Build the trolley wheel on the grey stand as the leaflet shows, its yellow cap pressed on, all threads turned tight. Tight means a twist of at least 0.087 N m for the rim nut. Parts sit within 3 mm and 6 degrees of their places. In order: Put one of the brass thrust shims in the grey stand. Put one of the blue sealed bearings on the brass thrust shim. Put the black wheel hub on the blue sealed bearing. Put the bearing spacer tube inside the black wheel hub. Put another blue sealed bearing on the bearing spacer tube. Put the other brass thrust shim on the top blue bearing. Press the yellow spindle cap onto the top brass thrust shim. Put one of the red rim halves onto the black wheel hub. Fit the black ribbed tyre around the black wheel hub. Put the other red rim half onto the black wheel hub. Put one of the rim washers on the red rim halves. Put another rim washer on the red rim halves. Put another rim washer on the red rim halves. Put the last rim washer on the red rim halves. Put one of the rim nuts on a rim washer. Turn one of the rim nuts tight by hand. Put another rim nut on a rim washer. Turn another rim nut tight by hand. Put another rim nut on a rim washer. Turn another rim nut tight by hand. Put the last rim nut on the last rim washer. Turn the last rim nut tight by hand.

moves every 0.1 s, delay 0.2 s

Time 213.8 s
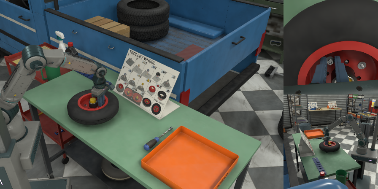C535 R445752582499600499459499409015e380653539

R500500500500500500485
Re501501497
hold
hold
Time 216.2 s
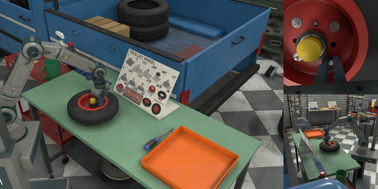C535 R445753583499600499576501564009e371651562

R500500499500562500500
R500500499499562500500
R500500499499562500500
R500500499499562500500
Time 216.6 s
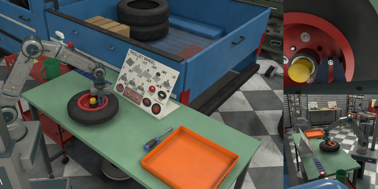C535 R445753583499600500600501494009e369652567

R500500499500558500500e497502512
R500500499500538500500
R500500499500515500510
R500500499499502500506
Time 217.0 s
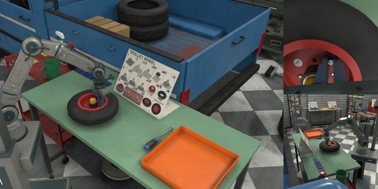C535 R445753583500600500563500422009e368652572

R499500500500495500500
R499500501500475500500
R500499500500453500500
R500499500500441500500
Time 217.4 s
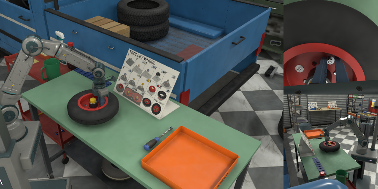C535 R445753582499600500562500422015e368652572

R500500500500438500500
R500500500500438500500e505498483
R500500500500438500500
R500499500500438500500
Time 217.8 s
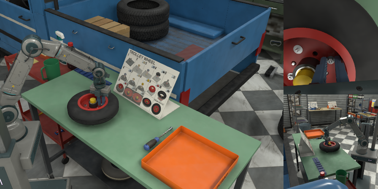C535 R445753582499600499600501503015e370651566

R500500500500438500500
R500500500500438500500
R500500500500438500500
R500500500500438500500
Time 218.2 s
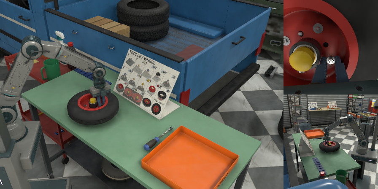C535 R445753582500600499562501578015e371651561

R500500500500438500500e506501485
R500500500500438501500
R500500500500438500500
R500500501500438500500
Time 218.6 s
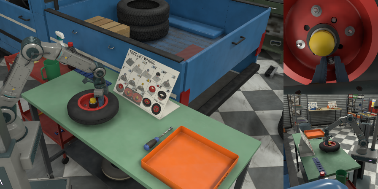C535 R445753582500600499490501600015e373651555

R500500501500438500500
R500500500500438500500
R500500500500438500500e506501484
R499500500500439500500
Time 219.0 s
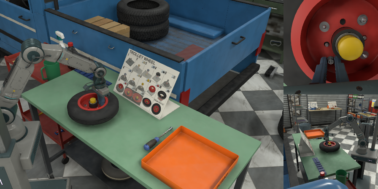C535 R445753583500600499418500557015e375651551

R500500499500439500500
R499501500500438500500
R499500500500438500500
R500500500500438500500e507505483
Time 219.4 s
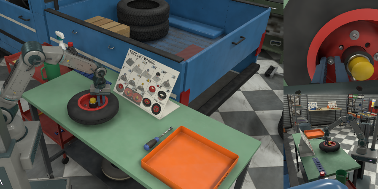C535 R445753582500600499403499474015e378652545

R500500500500442500500
R500500500500462500500
hold
hold
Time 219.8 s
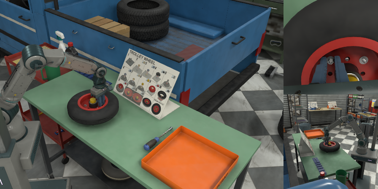C535 R445753582500600499457499410015e380654539

R500500500500500500500
hold
hold
R500500500500500500485
hold
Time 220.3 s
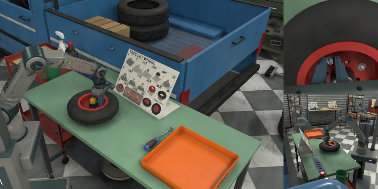C535 R445753582500600499459499409015e380654539

hold
hold
R500500500500504500500
R500500500500524500500
R500500500500547500500
